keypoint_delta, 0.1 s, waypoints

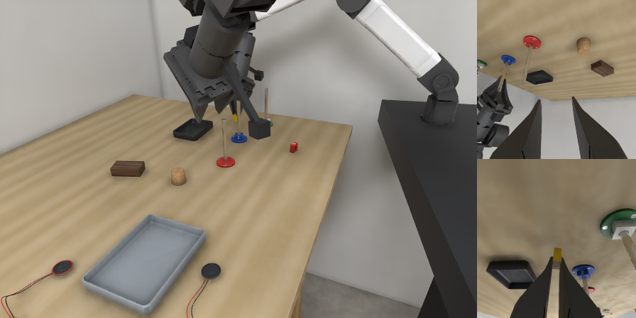R -9 330 846, -24 88 -41, 83 -3 -55, 10. L -54 205 527, -33 70 64, -79 16 -59, 39. Camera 366, -1 49 87, 100 2 0

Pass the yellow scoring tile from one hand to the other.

R513477503507494483490493492 L500500500500500500500500500
